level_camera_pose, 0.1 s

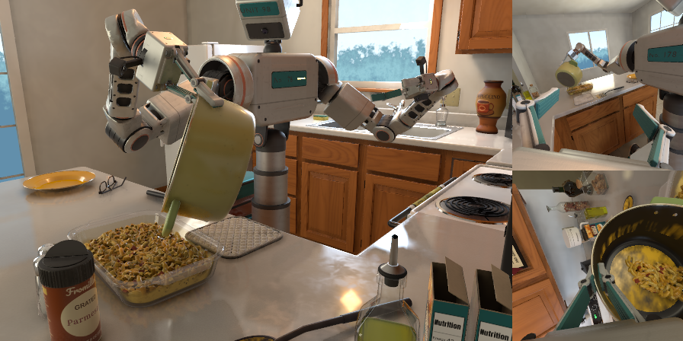R -81 71 734, 69 50 -53, -39 87 31, 5. L 426 96 1354, -90 7 -43, -38 36 85, 144. Camera 412, 0 26 97, 100 1 0
R480518433569550447461587531005 L607524589410507457462536585144

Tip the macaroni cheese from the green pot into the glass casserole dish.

R476515433571547448467588533000
